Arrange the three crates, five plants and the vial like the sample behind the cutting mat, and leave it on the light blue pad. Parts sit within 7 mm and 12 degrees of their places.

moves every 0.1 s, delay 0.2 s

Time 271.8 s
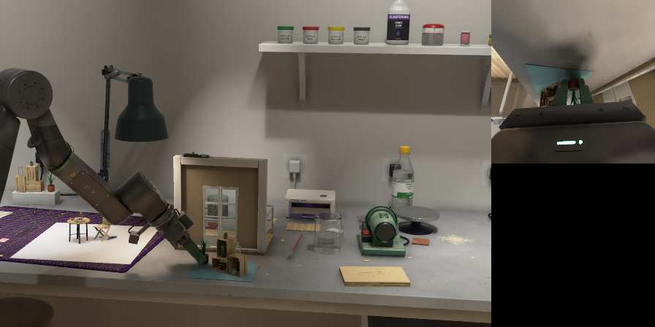C512 R481654675563577513480500598021e389547631

R501501500
hold
R499500499500500500507
hold
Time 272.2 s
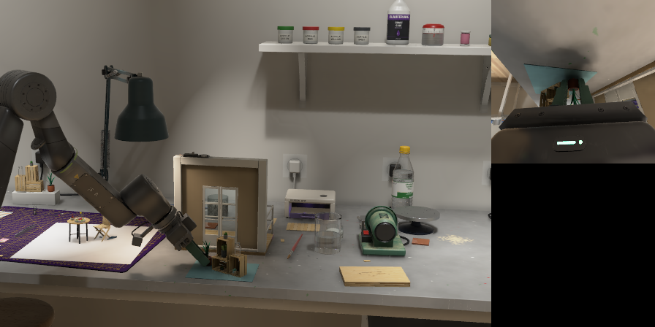C512 R483655674563577513480500598021e391548631

hold
hold
hold
hold
hold
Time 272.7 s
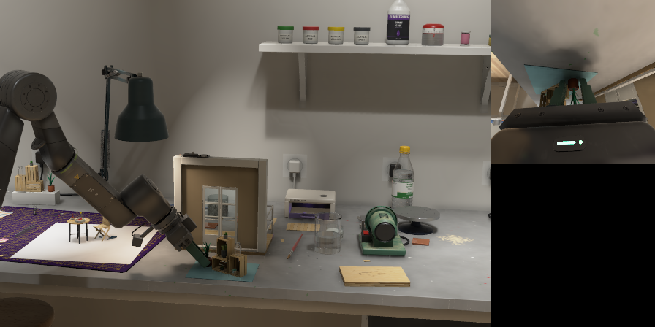C512 R483655674563577513480500598028e391548631

hold
R496498499
R492496498
R485492497
R479488495500500500505
R474482492500500502500
R470476489499501504516
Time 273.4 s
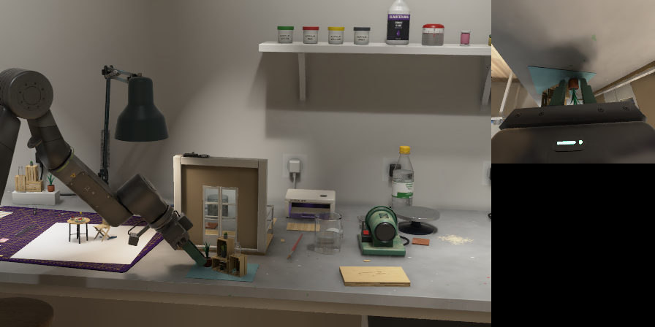C512 R480654674563577513480500598028e388546630

R469468486498501506500
R470464485498500507506
R472465486498500508500
R476468487498500508500
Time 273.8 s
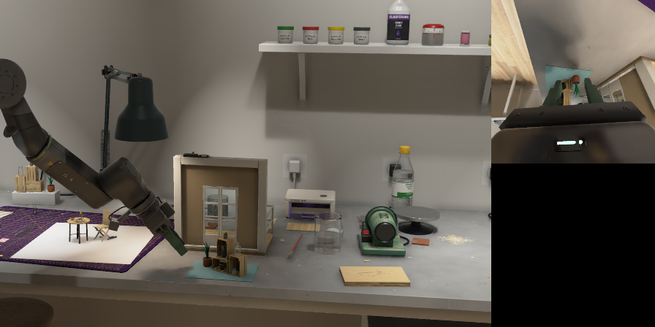C512 R468644669559580512481500598044e375540622

R483478491499500506500
R490487495499500503500
R495494497499500502500
R498496498
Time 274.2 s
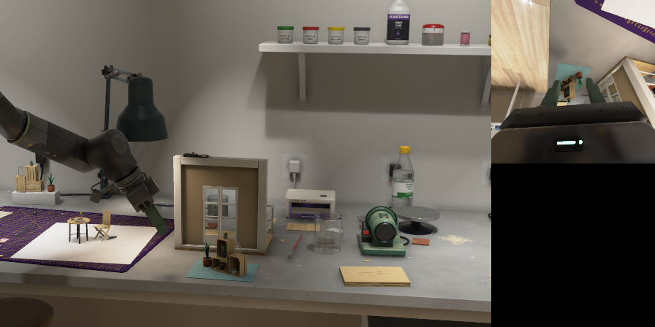C512 R458631664551586511480500598050e363535612

hold
hold
hold
R499499500
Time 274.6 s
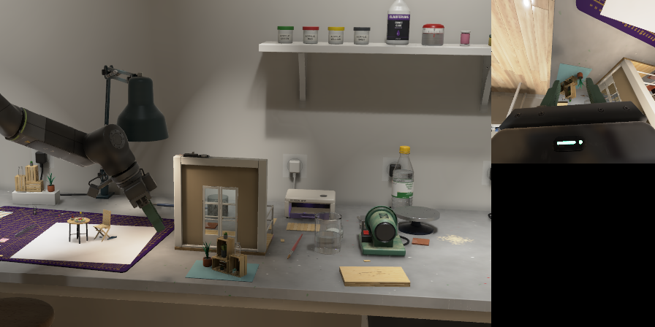C512 R456629663549587510480500598050e362535611

hold
hold
hold
hold
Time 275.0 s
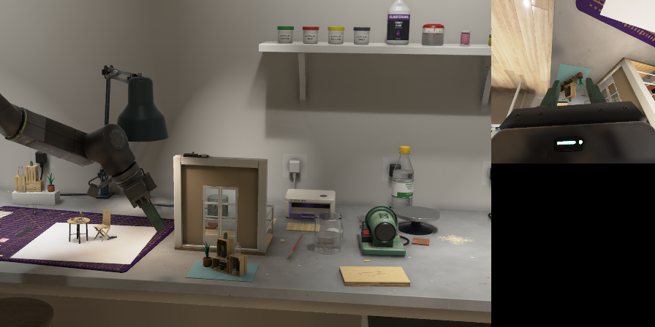C512 R456629663549587510480500598050e362535611

hold
hold
hold
hold
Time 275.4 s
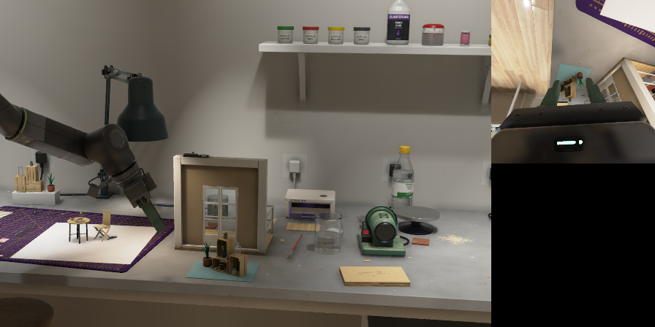C512 R456629663549587510480500598050e362535611

done
